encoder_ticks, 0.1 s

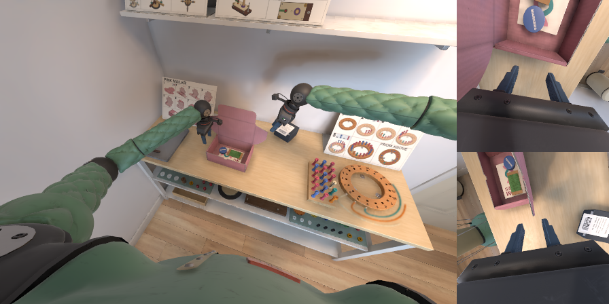R joints 85 46 -98 104 90 -60 -19, 780 -135 252, 7 33 -94, 97 -25 -2, 37. L joints 42 37 -50 97 54 -98 -59, 778 228 119, 0 0 -100, -98 21 0, 57. Torso joints 847. Head 8 50. Camera 142 10 800, 62 9 -78, 14 -99 0
3011,2571,930,3233,3075,1363,1837,37,2524,2474,1479,3154,2662,930,1377,57,847,2138,2621

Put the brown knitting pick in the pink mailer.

3011,2571,930,3234,3074,1363,1837,37,2511,2528,1501,3147,2684,952,1338,54,847,2138,2620
